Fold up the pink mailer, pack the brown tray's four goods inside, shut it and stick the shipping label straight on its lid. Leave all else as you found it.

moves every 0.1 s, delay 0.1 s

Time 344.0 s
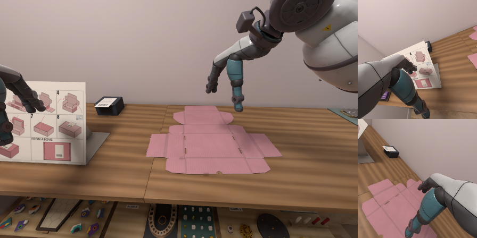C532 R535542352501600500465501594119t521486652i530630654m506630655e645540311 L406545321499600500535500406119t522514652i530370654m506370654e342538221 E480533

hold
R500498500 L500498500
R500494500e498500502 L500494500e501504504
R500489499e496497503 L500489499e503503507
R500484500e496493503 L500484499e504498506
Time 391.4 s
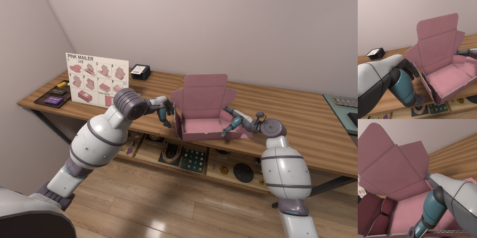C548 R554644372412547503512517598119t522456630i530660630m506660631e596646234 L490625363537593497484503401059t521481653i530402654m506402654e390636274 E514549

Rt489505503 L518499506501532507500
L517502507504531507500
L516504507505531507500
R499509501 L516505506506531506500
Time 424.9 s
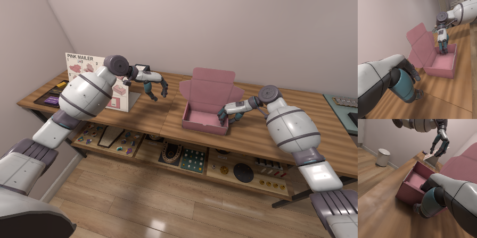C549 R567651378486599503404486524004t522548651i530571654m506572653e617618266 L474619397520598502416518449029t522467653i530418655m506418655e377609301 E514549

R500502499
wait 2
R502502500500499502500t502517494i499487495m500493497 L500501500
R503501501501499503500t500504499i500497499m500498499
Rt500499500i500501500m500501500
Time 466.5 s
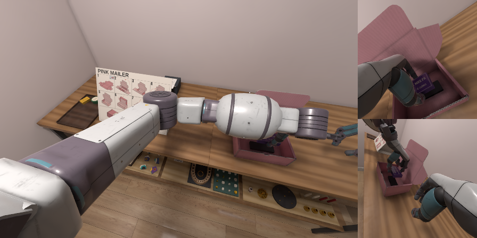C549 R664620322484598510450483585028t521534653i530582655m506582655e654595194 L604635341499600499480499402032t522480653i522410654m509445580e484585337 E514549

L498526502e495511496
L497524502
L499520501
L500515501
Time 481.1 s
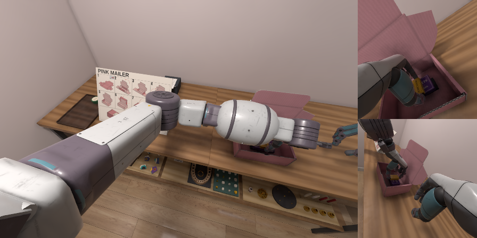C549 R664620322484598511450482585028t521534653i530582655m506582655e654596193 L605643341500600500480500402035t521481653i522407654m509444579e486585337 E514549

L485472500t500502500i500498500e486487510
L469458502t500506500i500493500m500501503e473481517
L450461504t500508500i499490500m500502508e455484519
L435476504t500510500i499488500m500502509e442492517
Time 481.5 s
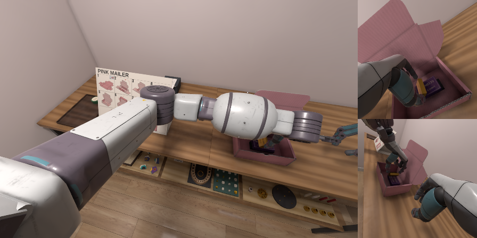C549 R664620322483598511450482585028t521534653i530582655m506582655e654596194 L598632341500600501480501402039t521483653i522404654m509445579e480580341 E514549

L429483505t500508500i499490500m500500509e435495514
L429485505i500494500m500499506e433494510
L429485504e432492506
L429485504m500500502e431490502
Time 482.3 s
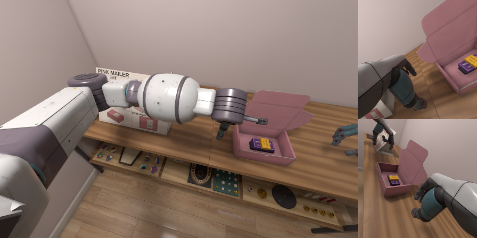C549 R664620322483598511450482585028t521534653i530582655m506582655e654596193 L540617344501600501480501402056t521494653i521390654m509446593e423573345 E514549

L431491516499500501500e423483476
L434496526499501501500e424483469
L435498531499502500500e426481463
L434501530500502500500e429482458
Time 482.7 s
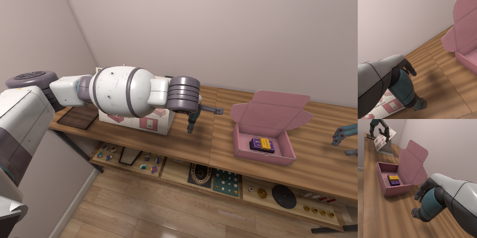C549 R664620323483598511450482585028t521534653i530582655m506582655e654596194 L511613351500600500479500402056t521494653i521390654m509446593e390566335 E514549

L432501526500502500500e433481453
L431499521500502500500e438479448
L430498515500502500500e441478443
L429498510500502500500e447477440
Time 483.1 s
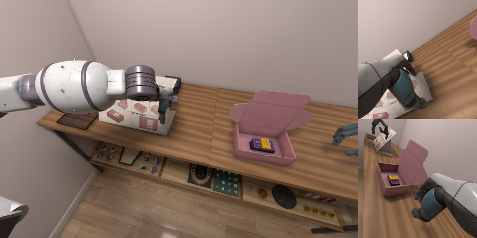C549 R664620322483598511450482585028t521534653i530582655m506582655e654596193 L482613361500600500476500403056t521494653i521390654m509446593e361557315 E514549

L429498505500503500500e451475436
L429496502
L429497507500502500500
L430499514500503500500
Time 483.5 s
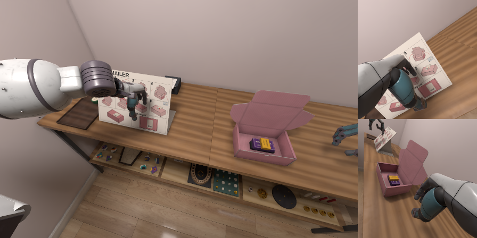C549 R664620322483598511450482585028t521534653i530582655m506582655e654596193 L452612364500600500472500404056t521494653i521390654m509446593e340547288 E514549

L431499519
L431499520500502500500
L431500520500502500500
L431500519500502500500
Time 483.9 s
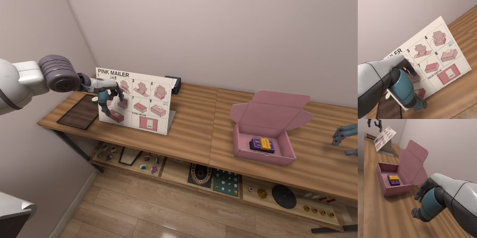C549 R664620322483598511450482585028t521534653i530582655m506582655e654596193 L422611371500600500468500405056t521494653i521390654m509446593e332539267 E514549

L431499519500502500500e494492476
L431499519501503500500e496495481
L432500520501503500500e498497489
L435502523500504500500e499500497
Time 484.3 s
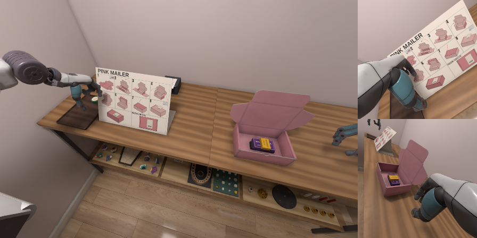C549 R664620322483598511450482585028t521534653i530582655m506582655e654595193 L392611379500600500465500406056t521494653i521390654m509446593e329534256 E514549

L450509530500511501500
L466515537500518501500
L479522543500524501500
L486523549500527501500
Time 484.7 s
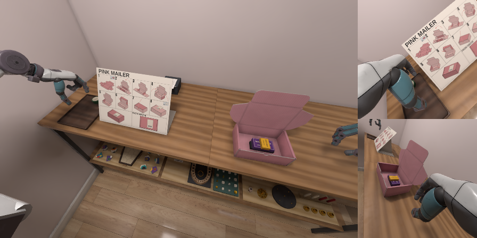C548 R664620323484598511450482585028t521534653i530582655m506582655e654596194 L370615392501600499451500413056t521494653i521390654m509446593e331538263 E514549

L491524549501528501500
L493523544501526501500
L493521540501524501500
L494523535500521501500
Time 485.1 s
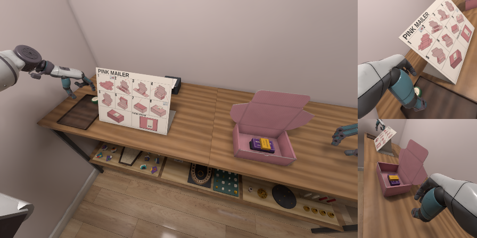C549 R664620322484598510450483585028t521534653i530582655m506582655e654596193 L365625411501600500421501439056t521494653i521390654m509446593e341548289 E514549

L495528530500517502500
L496528523500513502500
L497521516500509502500
L498512509500505502500
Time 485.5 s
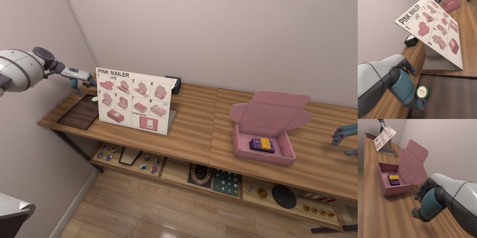C549 R664620322484598510450483585028t521534653i530582655m506582655e654596193 L362636424502600500407501462056t521494653i521390654m509446593e360559313 E514549

L498504503500502502500
hold
hold
hold
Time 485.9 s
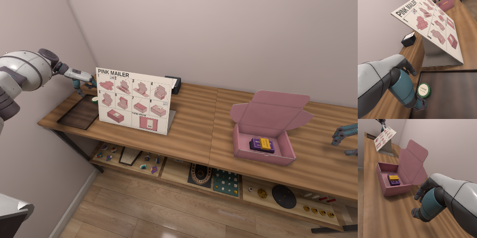C549 R664620323484598511450482585028t521534653i530582655m506582655e654596194 L362639427500600500406500467056t521494653i521390654m509446593e367561320 E514549

L500506501500501500500t500497500i500504500
L500511501t500494500i500506500
L500514500500501500500t500496500
L499513500t500496500i500505500
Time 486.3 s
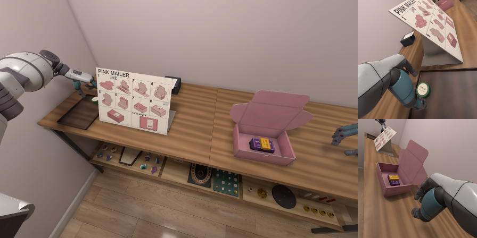C549 R664620323484598511450482585028t521534653i530582655m506582655e654596194 L362641427500600500405500468052t521492653i521393654m509446593e369563321 E514549

L500512500500501500500t500496500i500504500
L499512500500501501500
L499513500500501501500t500501500i500501500
L500513500t500497500i500505500m500500499
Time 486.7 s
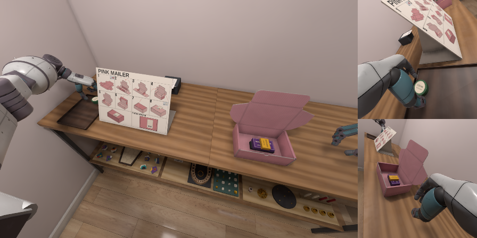C549 R664620323484598511450482585028t521534653i530582655m506582655e654596194 L361646427500600500405500469044t521487653i521399654m509446593e372565323 E514549

L500512501t500499500i500501500m499500500
L500510501i500501500
L501507500t500499500i500498500m500500501
hold
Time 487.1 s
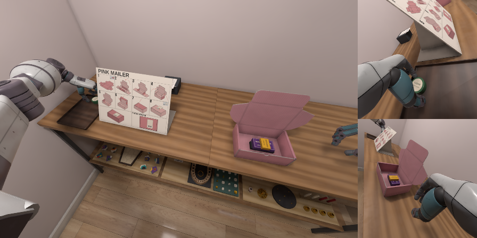C549 R664620323484598511450482585028t521534653i530582655m506582655e654596194 L361652427500600500405500469042t521486653i521401654m508446592e378568326 E514549

hold
hold
Lt500498500i500502500
Lt500495500i500505500
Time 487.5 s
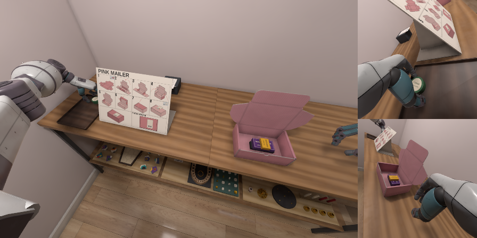C549 R664620323484598511450482585028t521534653i530582655m506582655e654596194 L361652427500600500405500469042t521485653i521400655m509446593e378569326 E514549

Lt500492500i500509500
Lt500490500i501510500
L499500500t500491500i501505500
Lt500500499i500501500
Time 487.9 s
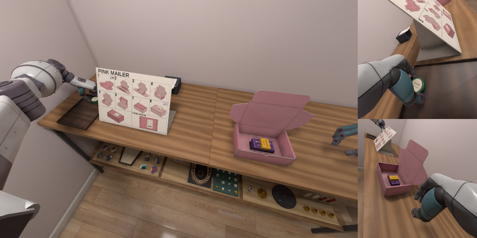C549 R664620323484598511450482585028t521534653i530582655m506582655e654596194 L361652427500600500405500469031t521478654i522407655m509446593e378569326 E514549

Lt501497499i501506499m500500498
Lt501492498i501511498m500501496
Lt501490499i501512498
L500501500t500488498i501512498m500500496
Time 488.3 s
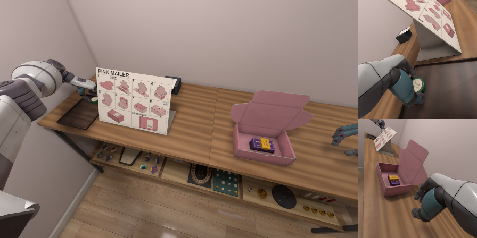C549 R664620322484598511450482585028t521534653i530582655m506582655e654596194 L361652427500600500405500469030t522477653i522409654m509446590e378569327 E514549

Lm500500496
Lm500500496
Lm500500496
hold
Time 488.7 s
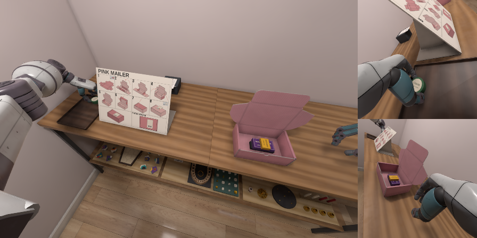C549 R664620323484598511450482585028t521534653i530582655m506582655e654596194 L361652427500600500405500469029t521477653i522409654m509446585e379569327 E514549

Lt501489499m500500496
L500499500
L500494500m500499497
L500488500e483490491
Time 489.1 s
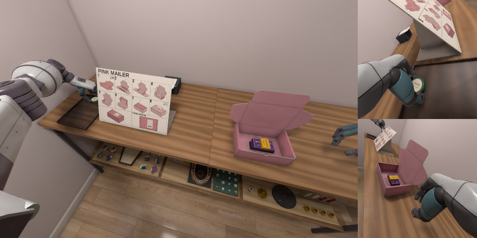C549 R664620322484598511450482585028t521534653i530582655m506582655e654596194 L361652427500600500405500470029t521477653i522409654m509446581e378569327 E514549

L500477496500498500500e467483479
L500468492500496499500m500499499e458480469
L501462490501495499500e459478467
L502467485500492499500e461480465
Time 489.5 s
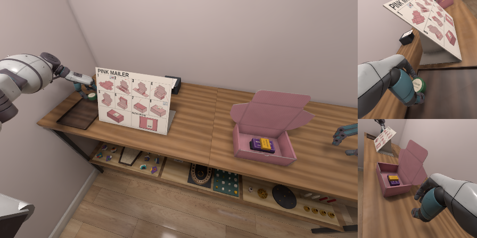C549 R664619322484598511450482585028t521534653i530582655m506582655e654595193 L361641425499600500406499466030t521477653i522409654m509445579e366562318 E514549

L503473478500488499500e457479454
L504479471500484499500
L504482468500483499500
L505477463501480499500
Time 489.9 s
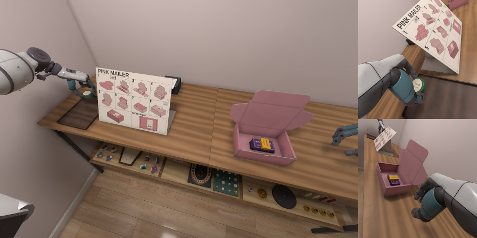C549 R664620322483598511450482585028t521534653i530582655m506582655e654596193 L363631415499600499414499449030t521477653i522409654m509444579e348553300 E514549

L506474456501476499500
L507471451500474499500
L509471450500474499500
L512473452501474499500
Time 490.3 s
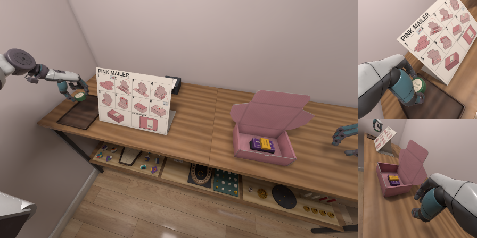C549 R664620322483598511450482585028t521534653i530582655m506582655e654596194 L366620396499600499437499422030t521477653i522409654m509444579e334542273 E514549

L526479457500479499500
L544485464499485498500e494488469
L558493473499490499500e498497488
L564498480e500502502
